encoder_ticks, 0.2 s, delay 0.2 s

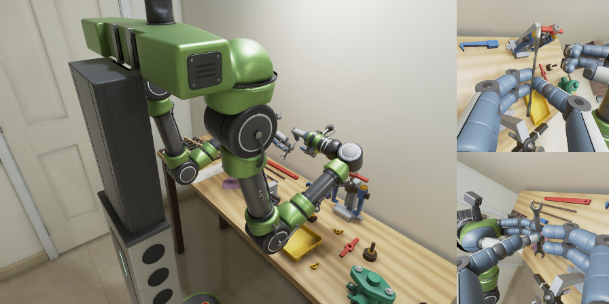R joints 6 10 113 100 -96 88, 529 -44 1168, 31 84 -44, 48 -54 -69, 23, tips 0 -21 130, 12 19 130, -12 19 131. L joints -2 4 119 84 -88 88, 522 -3 1129, 41 -70 -58, -40 -71 58, 0, tips 0 6 145, 12 -7 146, -12 -8 146. Torso joints 694. Base. Camera -254 -654 1679, 51 70 -50, 80 -60 -2
2118,2156,3329,3190,960,3049,23,0,-21,130,12,19,130,-12,19,131,2028,2098,3400,3003,1043,3052,0,0,6,145,12,-7,146,-12,-8,146,694,0,0,2048

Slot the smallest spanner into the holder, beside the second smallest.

2117,2156,3331,3188,960,3048,23,0,-21,130,12,19,130,-12,19,131,2030,2096,3402,3004,1043,3051,0,0,-23,126,12,19,131,-12,17,131,694,-52,65,2048
